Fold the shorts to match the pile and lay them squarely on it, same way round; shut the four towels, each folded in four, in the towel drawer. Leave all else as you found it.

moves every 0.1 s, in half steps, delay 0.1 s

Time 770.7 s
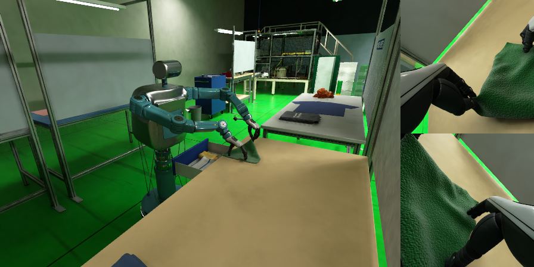C520 R554662567504600497582495443096t516489623i521604625m504606626e462604561 L588645601504600496427505568000t515465624i521452625m504455624e547582687

hold
R498504501t501502500
Rt501502500
Rt501501500
hold
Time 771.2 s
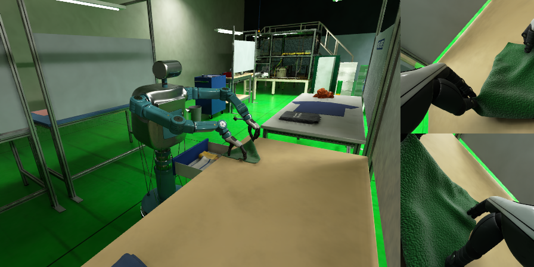C520 R553662567504600497582496443096t516492623i521604625m504606626e462604560 L588645601504600496427505568000t515465624i521452625m504455624e547582687

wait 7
R504490503t500511503i500496501m500496500
R507476505499498498500t500516502i500491501m500491500
R508470503t499516501i500490500m500489500
R506474499501500502500m500489500
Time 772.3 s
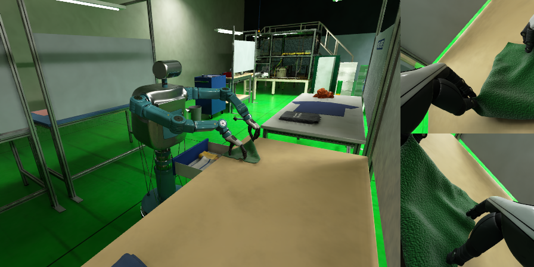C520 R554659568504600497583495444085t516500625i521597627m504602626e462603560 L588645601504600496427505568000t515465624i521452625m504455624e547582687

R508482494t499508500i500497498m500489500
R510488493501500502500t500508500i500494499m500489500e509482505
R509494491t500509500i500490500m500488500e509480505
R509496491501500502500t500508500i500489500m500488500e508484507
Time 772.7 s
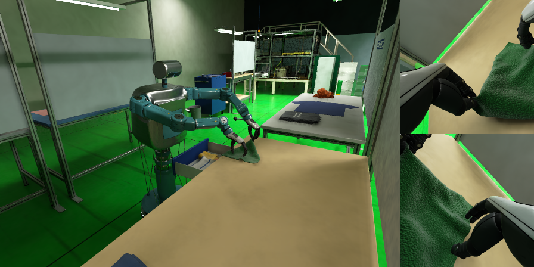C520 R556655567503600498583497444061t515513625i521590626m504587626e464600561 L589645601504600496427505568000t515465624i521452625m504455624e547582687

R510498493t500501500i500489500m500489500e508490512
R510500493t500502500i500490500m500494500
R510498493t500502500i500495500m500496500
R506500495t501507499i500496499m500497499
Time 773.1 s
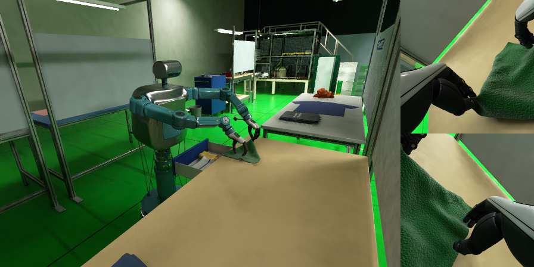C520 R558655565502600498583498444040t515519625i521574626m504574626e466597564 L589645601504600496427505568000t515465624i521452625m504455624e547582687

R506502495t502521495i500487497m500492498
R506502495t500500499i500499500m500500499
R505502497t499494501m500502501
R504502498m500504501
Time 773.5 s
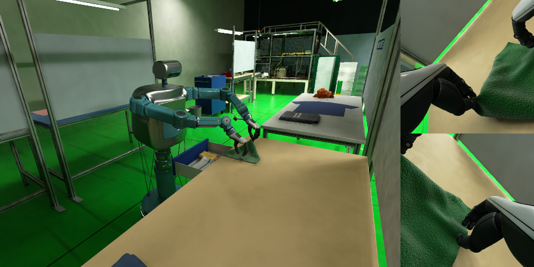C520 R559655564502600498583498444021t516531622i521566624m504569624e466597565 L589645601504600496427505568000t515465624i521452625m504455624e547582687

R504504498
hold
R502506499
R500508500
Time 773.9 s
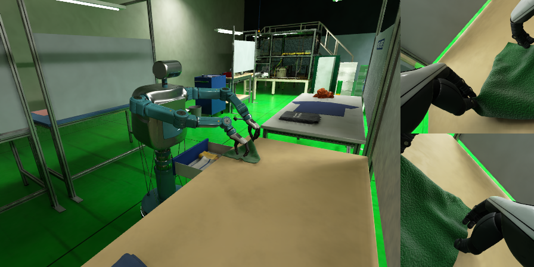C520 R560656564502600498583498444036t515521624i521572625m504573625e467597566 L589645601504600496427505568000t515465624i521452625m504455624e547582687

R500510500
R499510498
R500510500
R500510500
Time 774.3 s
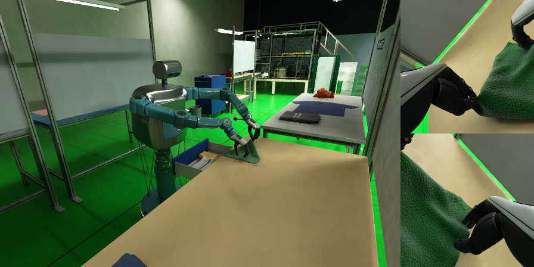C520 R560657563502600498583498444036t515521624i521572625m504573625e467598567 L588645601504600496427505568000t515465624i521452625m504455624e547582687

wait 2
R500500500
hold
R500502500
R500506500
